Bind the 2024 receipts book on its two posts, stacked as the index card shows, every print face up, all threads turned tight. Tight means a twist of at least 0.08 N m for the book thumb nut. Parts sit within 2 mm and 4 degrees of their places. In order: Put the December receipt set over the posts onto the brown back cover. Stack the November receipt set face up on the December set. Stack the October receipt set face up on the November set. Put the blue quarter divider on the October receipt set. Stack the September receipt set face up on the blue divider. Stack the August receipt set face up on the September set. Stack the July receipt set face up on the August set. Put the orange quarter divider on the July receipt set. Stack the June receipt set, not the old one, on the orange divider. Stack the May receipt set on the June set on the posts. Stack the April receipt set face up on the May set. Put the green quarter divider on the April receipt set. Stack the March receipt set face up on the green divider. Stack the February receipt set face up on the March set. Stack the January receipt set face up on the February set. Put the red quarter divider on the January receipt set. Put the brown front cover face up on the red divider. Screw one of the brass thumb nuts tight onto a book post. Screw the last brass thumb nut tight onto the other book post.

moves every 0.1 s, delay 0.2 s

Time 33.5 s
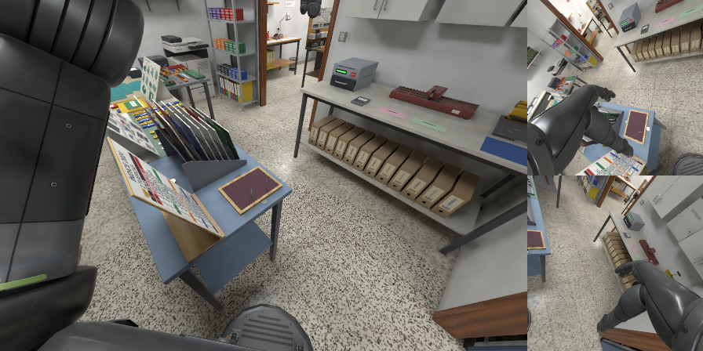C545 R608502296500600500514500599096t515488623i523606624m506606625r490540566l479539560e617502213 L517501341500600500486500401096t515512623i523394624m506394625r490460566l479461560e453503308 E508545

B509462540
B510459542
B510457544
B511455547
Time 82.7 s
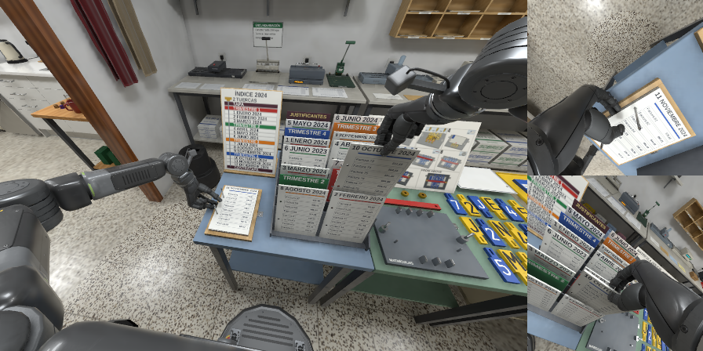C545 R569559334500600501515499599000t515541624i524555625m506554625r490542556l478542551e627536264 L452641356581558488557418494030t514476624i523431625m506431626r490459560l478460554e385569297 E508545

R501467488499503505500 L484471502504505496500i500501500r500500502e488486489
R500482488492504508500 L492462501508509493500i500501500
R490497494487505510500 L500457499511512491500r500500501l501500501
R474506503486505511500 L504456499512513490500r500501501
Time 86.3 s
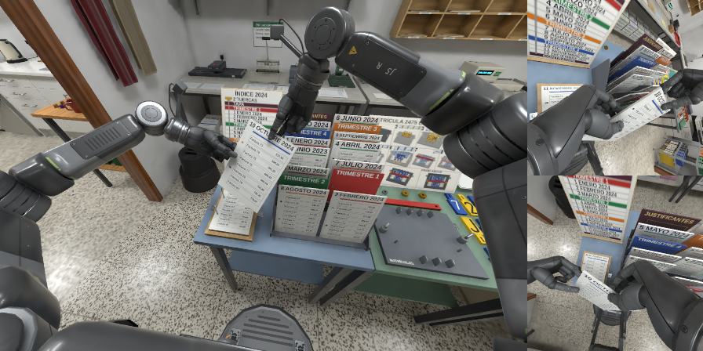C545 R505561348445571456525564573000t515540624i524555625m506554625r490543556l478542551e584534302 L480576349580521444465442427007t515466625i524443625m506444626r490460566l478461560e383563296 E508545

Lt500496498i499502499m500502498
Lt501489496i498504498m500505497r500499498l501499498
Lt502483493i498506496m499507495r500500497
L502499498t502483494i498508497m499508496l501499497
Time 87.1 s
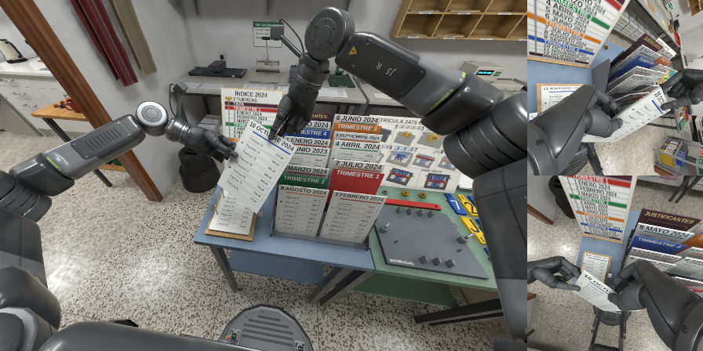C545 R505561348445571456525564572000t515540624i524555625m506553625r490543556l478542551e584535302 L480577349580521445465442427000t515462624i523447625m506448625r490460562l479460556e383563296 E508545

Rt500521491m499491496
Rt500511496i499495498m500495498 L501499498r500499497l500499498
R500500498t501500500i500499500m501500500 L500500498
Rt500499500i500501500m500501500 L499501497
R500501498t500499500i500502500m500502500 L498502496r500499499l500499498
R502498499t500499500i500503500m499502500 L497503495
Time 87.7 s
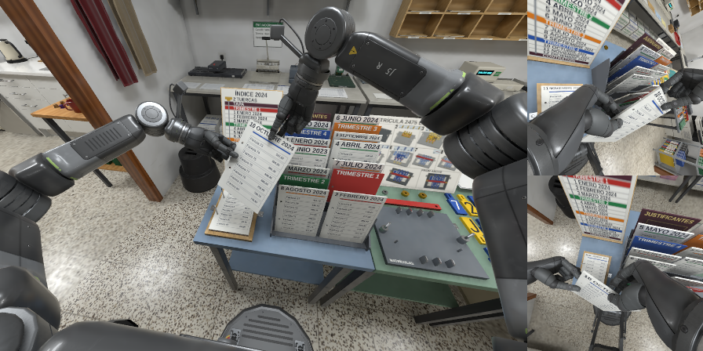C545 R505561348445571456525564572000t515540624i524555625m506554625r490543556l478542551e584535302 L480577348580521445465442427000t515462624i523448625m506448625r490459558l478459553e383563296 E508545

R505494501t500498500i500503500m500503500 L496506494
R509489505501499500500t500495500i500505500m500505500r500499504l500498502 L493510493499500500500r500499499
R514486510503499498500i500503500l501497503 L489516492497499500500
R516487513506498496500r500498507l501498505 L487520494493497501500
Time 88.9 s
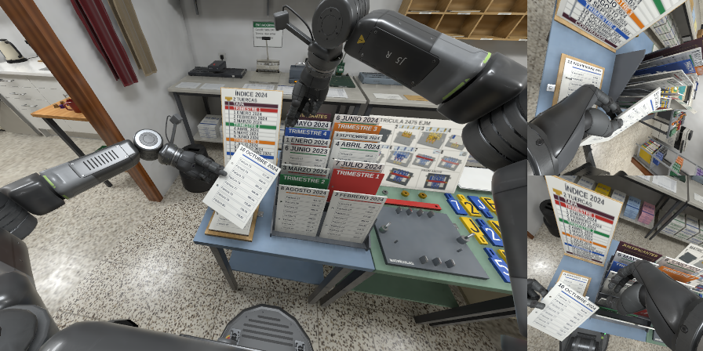C545 R518558362465591476529534590013t515533625i524561625m506561626r490541565l479539558e585528300 L469596348588507453477420445000t515462624i523447626m506449625r490458556l478458551e378568289 E508545

R516501514516496489500 L489522504483492501500e502503502
R516501515516496489500 L489522504483492502500
R517502515516496489500 L489522504484492502500
R516502515516496490500 L490522503484492501500
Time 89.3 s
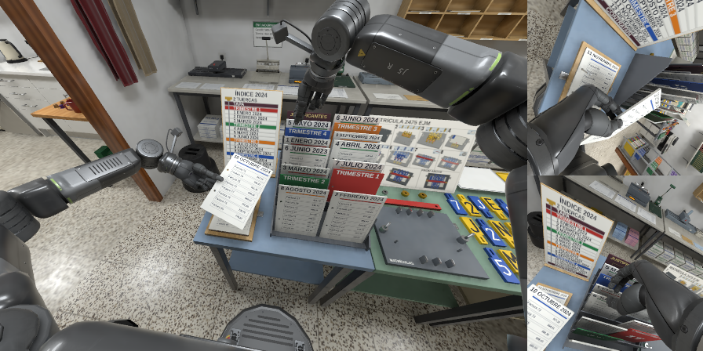C545 R524559369481598496526510596013t515533625i524561625m506561626r490540566l479539559e588527298 L464605350593498463484408464000t514462624i523447626m505448625r490457556l478458551e379569289 E508545

R517502514516497490500 L489522503484492501500
R516505514515497490500 L490523503484492502500
R515511513514497490500 L490525504484492502500
R511519510511497492500 L493525503487494501500
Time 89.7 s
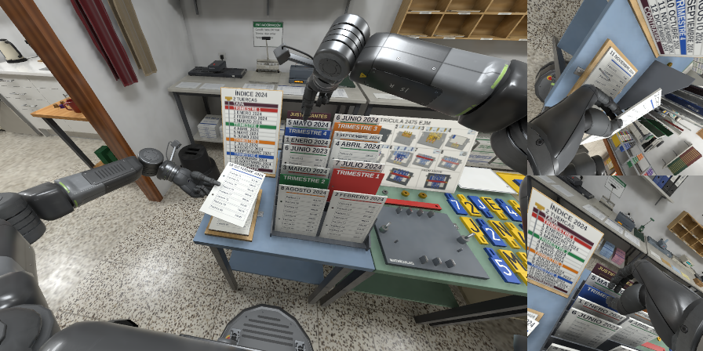C545 R530560376493599514521487597013t515533625i524561625m506561626r490540566l479539559e592528296 L460613353596493473488402481000t514462624i523447626m505448625r490457556l478458551e380571290 E508545

R507523505506498496500 L496525501493497501500
R503520501502499499500 L500519499497499500500
R502510498501500500500 L500509498
hold
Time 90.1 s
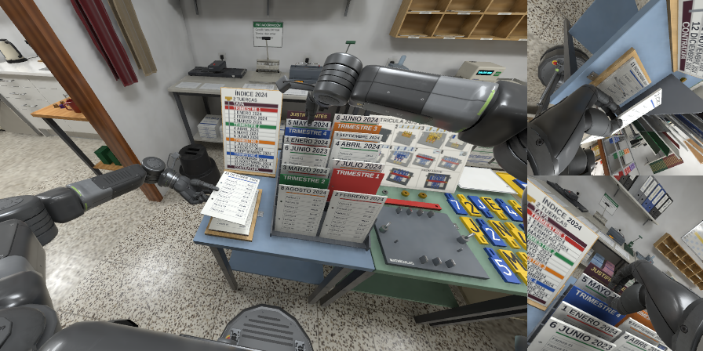C545 R536566382505595531514468594013t515533625i524561625m506561626r490540566l479539559e595531296 L456625355598491484491400501000t514462624i523448626m505448625r490457556l478458551e383575292 E508545

hold
hold
hold
L501499500
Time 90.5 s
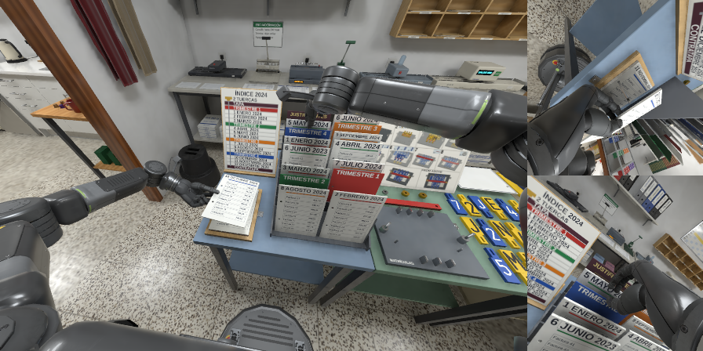C545 R536569382505595532514467593013t515533625i524561625m506561626r490540566l479539559e596533296 L456628355598491484491400502000t514462624i523448625m505448625r490457556l478458551e383576292 E508545

R500502499 L501500500501499500500
R500507498 L501502499502497499500
R501511497 L500504498503496497500
R501510496e501502500 L500504499503496497500
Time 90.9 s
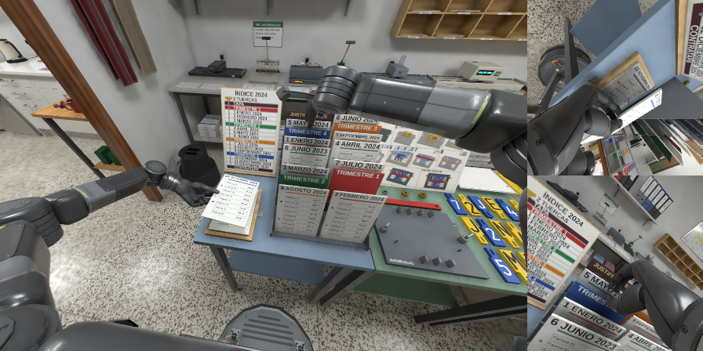C545 R536570382505595532514467593013t515533625i524561625m506561626r490540566l479539559e596533296 L456628355598491485491400501000t514462624i523448625m505448625r490457556l478458551e383576292 E508545

R501508497 L500504499502496498500
R501507497 L500505499501498499500
R501508497 L500506499
R501507498 L501506500
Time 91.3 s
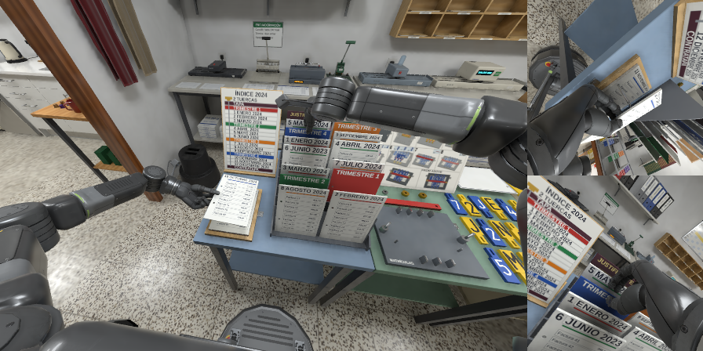C545 R536574381505594533514467593013t515533625i524561625m506561626r490540566l479539559e596534296 L456630355599488490488401497000t514462624i523448625m505448625r490457556l478458551e382578290 E508545

R501505498 L502504499
Rm500501499
L501499498
Rm500501500
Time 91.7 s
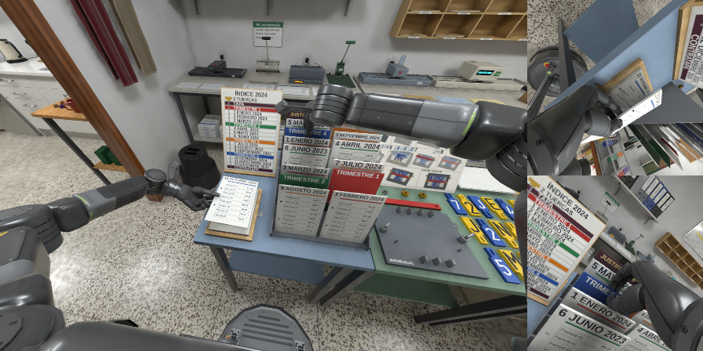C545 R536577381505595532514467593013t515533625i524561625m506561626r490540566l479539559e596535296 L456633355599488490488401497000t514462624i523448625m505448625r490457556l478458551e383579290 E508545

hold
hold
hold
hold
L501498500
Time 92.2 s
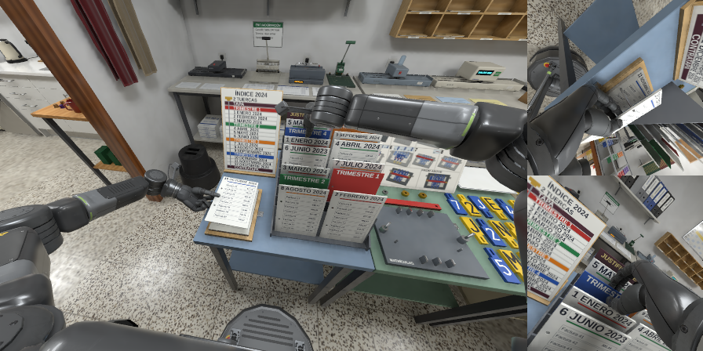C545 R536577380505595532514467593014t515533625i524561625m506561625r490540566l479539559e596535297 L456633355599488490488401497000t514462624i523448625m505448625r490457556l478458551e383579290 E508545

hold
hold
hold
R502499499493500501500t500506500i500495500m500495500 L501502499501500504500
R502499498485500502500 L501506499501500508500
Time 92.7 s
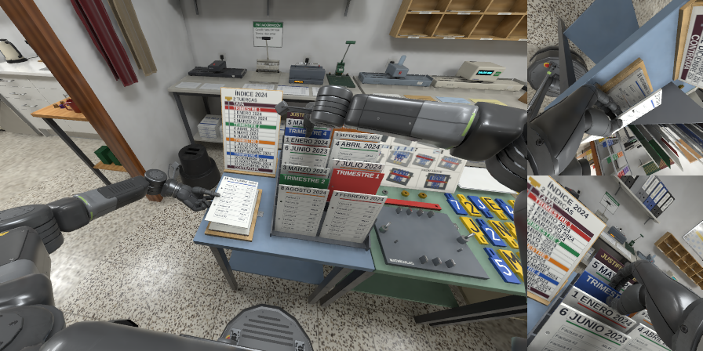C545 R536577380505595532514467593014t515533625i524561625m506561625r490540566l479539559e596535297 L456633355599488490488401497000t514462624i523448625m505448625r490457556l478458551e383579290 E508545

R501498498481500503500t500506500i500495500m500495500 L500510499502500512500
R500498498480500503500t500506500i500495500m500495500 L500512499502500514500
R501498498482500503500i500495500m500495500 L501508499503500516500e499485506
R501498499485500503500t500503499m500497500 L502503499503500517500e498482505
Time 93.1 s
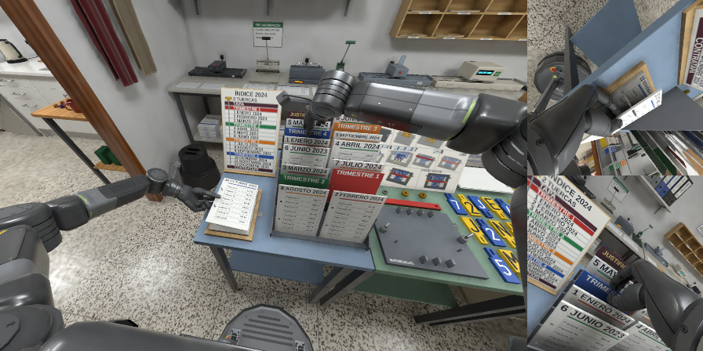C545 R536577380503599516515483597003t515538625i524556625m506557625r490540566l479539559e594534298 L456636355599498490497400496000t514462624i523448625m505448625r490457556l478458551e383578291 E508545

R502499499487500502500t501510496i498496498m499497498r500500499l500500499 L502500499503500518500
R502498500488500502500t502519492i498494496m499494496r500500497l501500497 L502500498503499518500
R501498500492500501500t503524490i497491496m499492495 L502500499503500518500
Rt503522491r500500497l501501497 L502500499502500518500
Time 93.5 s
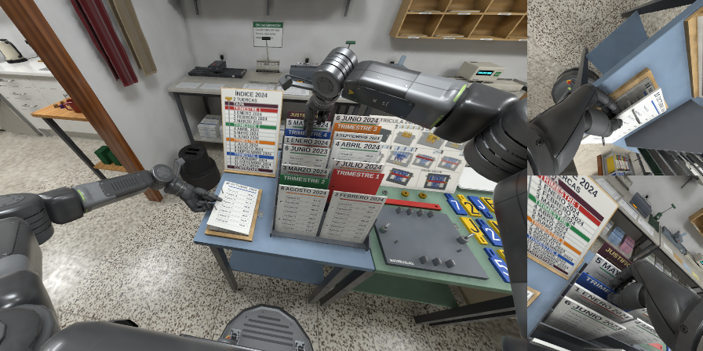C545 R536577379499600493515507599000t515540625i524553626m506554626r490540566l478539559e589533300 L456640355597521490520402492000t514462624i523448626m505448625r490457556l478458551e382572292 E508545

Ri498490496m500491495r500500497l501500498 L503500499502500518500
Ri498489495r500500497l500500498 L503501499503500516500
Rr500500497l500500498 L502501499502500513500
L502501499501500510500
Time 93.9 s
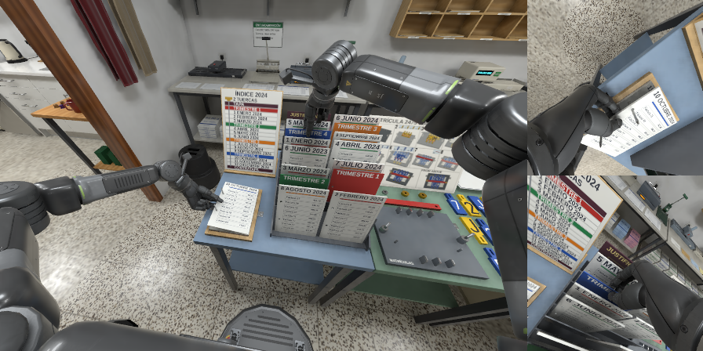C545 R536577379498599486515514598000t515542624i524554626m506554625r490540562l479540556e586534302 L456641355589545492544411488000t514462624i523447626m505448625r490457556l478458551e383567295 E508545

Rt502521491i497490496r500501497l500501498 L502501499501500506500
Li499510496
hold
Rm498491495r499501499l500501499
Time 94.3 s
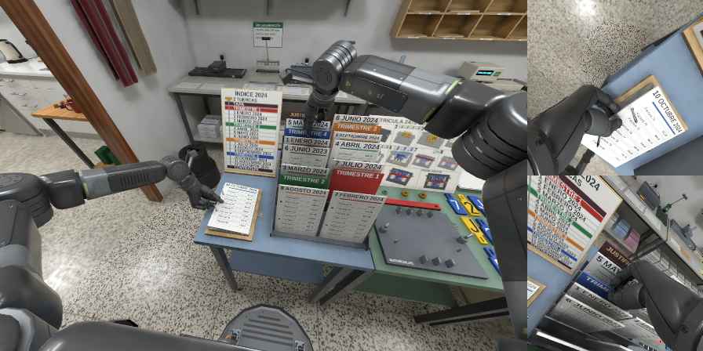C545 R536577379498599486515514598000t515542624i524553625m507554625r491540559l479540553e586534302 L456641356582557493556418486000t514461624i523446626m505448626r490457556l478458551e384565298 E508545

hold
R501492499 Lt500492497i498505498m500503498
R501479498501500500500r500501499l500501499 L501500499t499500500i499500500m500499500
R501464498503500500500 L500500499t500501500i500499500
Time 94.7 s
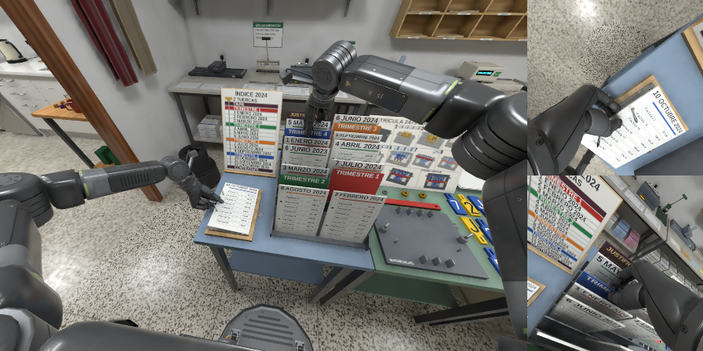C545 R536577379498599486515514598000t515542624i523554625m506554625r490541557l478541552e586534302 L456641356582557493556418486000t514462624i525446626m505448626r490457556l478458551e384565298 E508545

R501453498504500500500 L500499499t500501500i500498500m500498500
R501449498505500499500 L499499499t500502500i500498500m500498500
R501448496506500499500 L498498499t500502500i500497500m500496500
R500448494507500499500 L496497499t501508500i500492500m500488500r500502503l500501503
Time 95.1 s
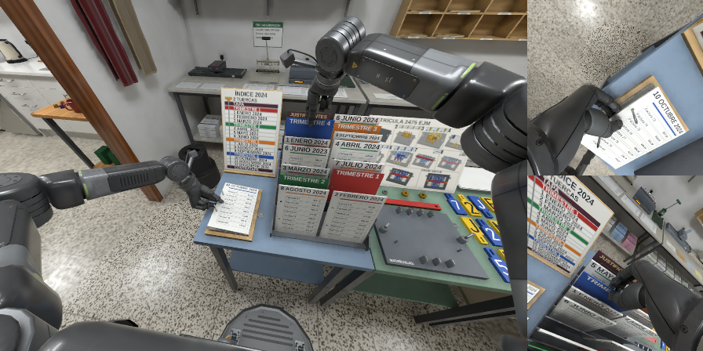C545 R536565379498599490515511598000t515542624i523554625m506554625r490542556l478542551e585528300 L455641355582557493556418486003t514464625i525444626m505447626r490457556l478458551e384565297 E508545

R500449493507500499500 L494496499t501513500i500487500m500483499r500503504
R500451492508500499500 L492495499i499488499m501480498r500502507l501502506
R500451491509500499500 L489495500t501506500m501483499l500501503
R501453490507501500500 L486490501m501497501r500500504l500500503
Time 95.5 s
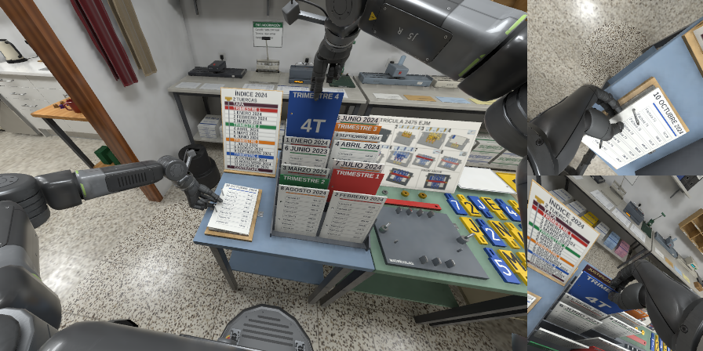C545 R536544378500600498515502599000t515542624i523554625m506554625r490542556l478542551e583519297 L454641355582557493556418486019t514471625i524437626m505437625r490459559l478459553e383564296 E508545

R502456488503502502500 L483483501501501499500m500504501l500500502
R502469486498503505500 L486472500503504497500m500506501r500500502
R503485484492504508500 L492462500506509494500m500504500e489488487
R498504483487505511500 L500456499509512493500l501500501e490487488
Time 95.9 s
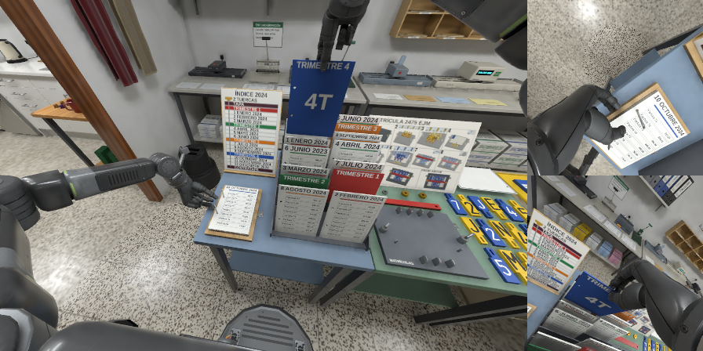C545 R535526375500600507516493598000t515542624i523554625m506554625r490542556l478542551e582511293 L448637356582557493556418486035t515477625i524429625m506425625r490460564l478460557e381563293 E508545

R490518483485506512500 L505455500510514492500
R481530482485506511500 L509458499510514491500
R475533481486505511500 L511460499510514491500l500501501
R473536481485505512500 L515463497510514491500
